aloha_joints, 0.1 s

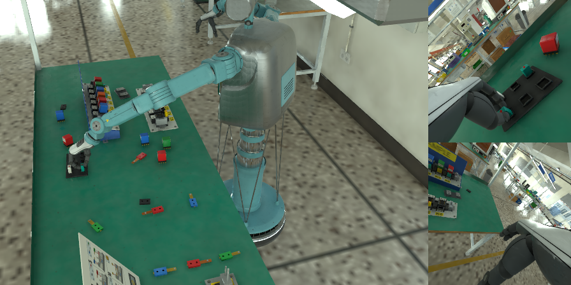R joints 62 74 -36 131 67 -87 49, 441 -320 1076, 0 0 -100, 100 0 0, 96, tips 15 -11 123, 21 104 124, 4 105 125. L joints 86 68 -120 53 83 -25 45, 494 681 830, 0 0 -100, -74 -67 0, 8, tips 15 -35 124, 21 -57 125, 4 -58 125. Torso joints 310. Base. Camera -619 1693 1993, 36 -72 -59, -89 -46 3
[1.507, 1.193, -2.088, 0.925, 1.448, -0.429, 0.780, 0.08, 0.015, -0.035, 0.124, 0.021, -0.057, 0.125, 0.004, -0.058, 0.125, 1.079, 1.291, -0.633, 2.279, 1.166, -1.518, 0.848, 1.00, 0.015, -0.011, 0.123, 0.021, 0.104, 0.124, 0.004, 0.105, 0.125, 0.310, 0.000, 0.000, 0.000]

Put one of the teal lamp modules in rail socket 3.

[1.527, 1.207, -2.087, 0.945, 1.431, -0.445, 0.786, 0.00, 0.016, -0.047, 0.120, 0.020, -0.049, 0.122, 0.004, -0.055, 0.123, 1.078, 1.292, -0.632, 2.280, 1.167, -1.517, 0.849, 1.00, 0.015, -0.012, 0.123, 0.021, 0.104, 0.124, 0.004, 0.106, 0.125, 0.310, 0.000, 0.000, 0.000]
